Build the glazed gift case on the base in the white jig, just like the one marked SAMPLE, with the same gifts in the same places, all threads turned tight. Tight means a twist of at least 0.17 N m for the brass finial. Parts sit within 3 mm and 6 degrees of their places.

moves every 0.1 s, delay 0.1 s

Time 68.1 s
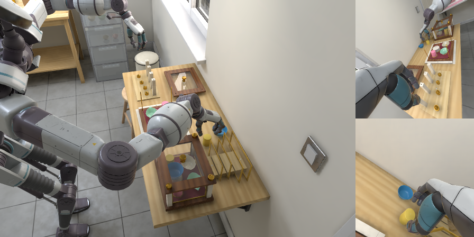C544 R536743479500600500597500525055t521520653i534596655m509596654e452669374 L437707622500600499413501550017t521461654i534424655m509424655e304654646

hold
hold
R500507500
R499515500
R499519500e500506502
R500518500e501505503
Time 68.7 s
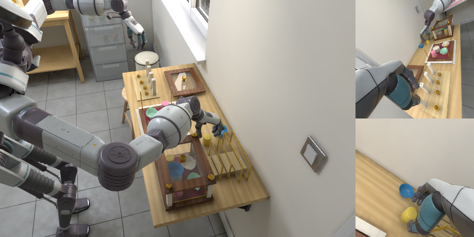C544 R536747479500600500597500525055t521520653i534596655m509596654e452671374 L437707622500600499413501550017t521461654i534424655m509424655e304654646

R500517500e500506503
R500515500
R500508500
hold
hold
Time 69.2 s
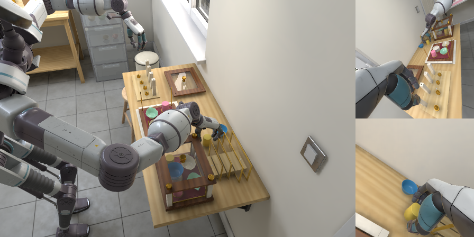C544 R536754479500600500597500525055t521520653i534596655m509596654e452674375 L437707622500600499413501550017t521461654i534424655m509424655e304654646

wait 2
Rt500504500i500496500m500496500
Rt500505500i500494500m500495500
Rt500505500m500495500
Rt500504500i500494500m500495500
Rt500504500i500494500m500495500
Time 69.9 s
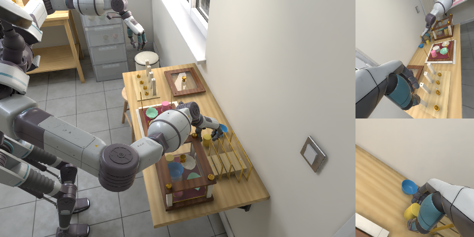C544 R536754479500600500597500525046t522525653i534590655m509591654e452674375 L437707622500600499413501550017t521461654i534424655m509424655e304654646

Rt500504500i500494500m500495500
Rt500504500i500494500m500495500
Rt500504500i500494500m500495500
Rt500499500i500499500m500495500
Rt500503499i499497499m500499499
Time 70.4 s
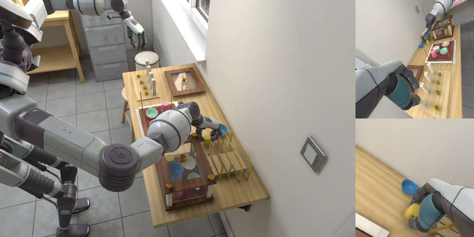C544 R536754479500600500597500525035t522528654i534583655m509584655e452674375 L437707622500600499413501550017t521461654i534424655m509424655e304654646

Rt501510498i499495498m499497498
Rt501517497i499493498m499496498
R500494500t501513498i499494499
R499483501499499500500
R495469503500497500500m500495499
R488458506500495500500t501513497i499492498m500494498e500480492
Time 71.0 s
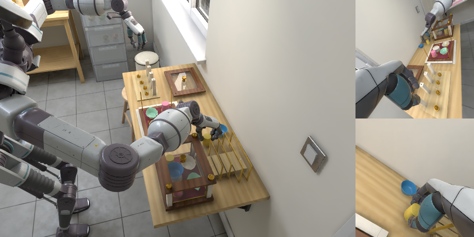C544 R536751479500600500597500526033t522530653i534583655m509584654e452673375 L437707622500600499413501550017t521461654i534424655m509424655e304654646

R481454508500494500500t501514497e499477490
R477452510500493500500t501516497i499491498m500493498e498477490
R474453511500492500500e498479491
R471455513500491501500e498480492
R468459513500491501500t501516496e498481493
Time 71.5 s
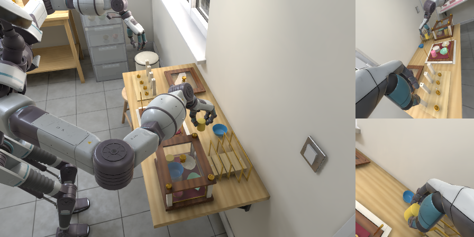C544 R526727484501600500593499537032t522530653i534582655m509583654e451662369 L437707622500600499413501550017t521461654i534424655m509424655e304654646

R466460515500490501500
R461467517500490501500
R456477519500490501500
R457496519500491501500e501497502
R462520516500491501500e501506503
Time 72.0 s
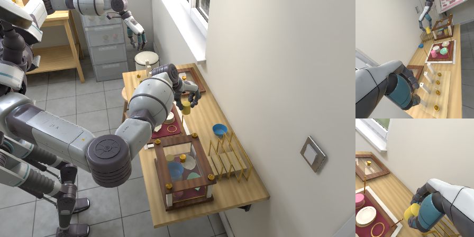C544 R506708492501600500585499553032t521530653i534582655m509584654e450654367 L437707622500600499413501550017t521461654i534424655m509424655e304654646

R471540512500491501500e500517502
R482550508500491501500e499523501
R490552504500492501500e499523502
R493552502500493501500 L500500500
R496546501501494501500
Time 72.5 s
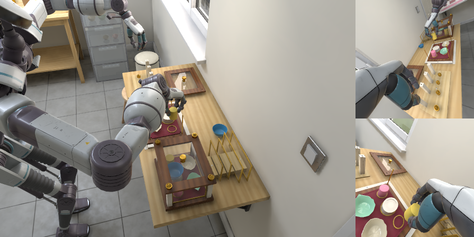C544 R493728498500600499575500566032t521530653i534582655m509584654e450662368 L437707622500600499413501550017t521461654i534424655m509424655e304654646

R498535501501496500500
R499522500
R499510500500499500500
hold
hold
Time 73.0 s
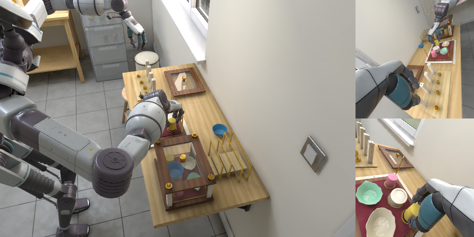C544 R492744498500600500571500570032t521530653i534582655m509584654e449671368 L437707622500600499413501550017t521461654i534424655m509424655e304654646

hold
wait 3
R500502499501500500500
R500505499502500500500
R500506499502500500500
R500505500e500500499
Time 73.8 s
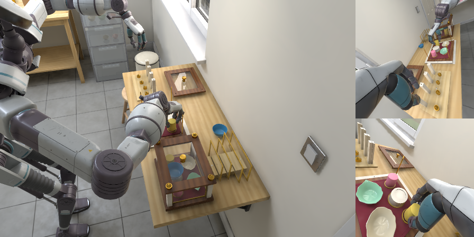C544 R492746498500600502571499570032t521530653i534582655m509584654e449672367 L437707622500600499413501550017t521461654i534424655m509424655e304654646

R500504500
R500503501
R500502500
R500501500
hold
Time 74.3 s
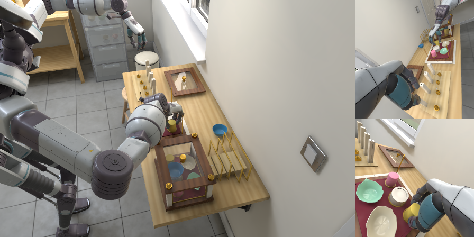C544 R492747498500600502571499570032t522530653i534582655m509584654e449672367 L437707622500600499413501550017t521461654i534424655m509424655e304654646

hold
Rt500508499i499495499m500496499
Rt500501500i500499500m500499500
Rt500499500i500501500m500501500
hold
Rt500499500i500501500m500501500
Ri500501500m500501500
Rt500495500i500506500m500506500
Rt500491499i499512499m500510499
Rt500492500m500509500
Rt500497500i500505500m500505500
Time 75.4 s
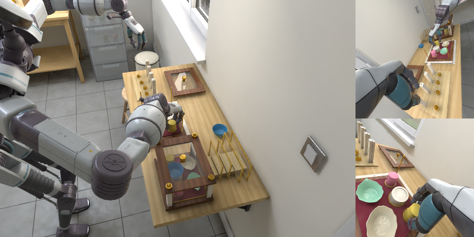C544 R492747498500600502571499570046t521524653i534590655m509590655e449672367 L437707622500600499413501550017t521461654i534424655m509424655e304654646

Ri500501500m500501500
Ri500499500
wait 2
R500487500t500499500i500502500m500502500
R501473500t500495500i500505500m500505500
R502460500500498500500t500492500i500509500m500509500e501478496
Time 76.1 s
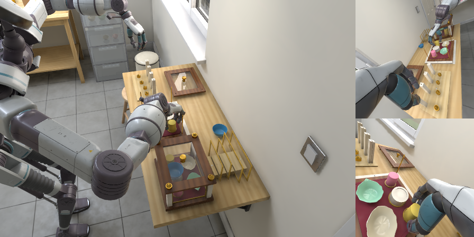C544 R492746498500600502571499570054t521521653i534595655m509595654e449672367 L437707622500600499413501550017t521461654i534424655m509424655e304654646

R505455500500496501500t500489500i500511500m500510500e502473497
R516453500500493500500t500488500i500511500m500511500
R528459499499491500500t500488500i500511500m500511500
R541472499499490500500i500508500m500508500
R550487500499490501500m500505500
